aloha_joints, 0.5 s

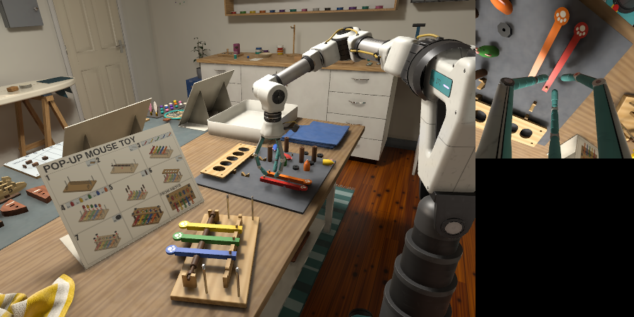R joints 104 68 -122 107 -92 69 145, 446 -321 61, 0 0 -100, 28 96 0, 32, tips 0 -23 200, 19 11 199, -20 12 200. Torso joints 337. Base. Camera 313 690 612, 23 -87 -44, -97 -23 -4
[1.823, 1.181, -2.122, 1.868, -1.612, 1.206, 2.532, 0.19, 0.000, -0.023, 0.200, 0.019, 0.011, 0.199, -0.020, 0.012, 0.200, 0.337, 0.000, 0.000, 0.000]

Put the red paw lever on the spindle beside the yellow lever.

[1.792, 1.173, -2.127, 1.854, -1.625, 1.175, 2.540, 0.19, 0.000, -0.022, 0.199, 0.019, 0.011, 0.200, -0.019, 0.011, 0.200, 0.337, 0.000, 0.000, 0.000]
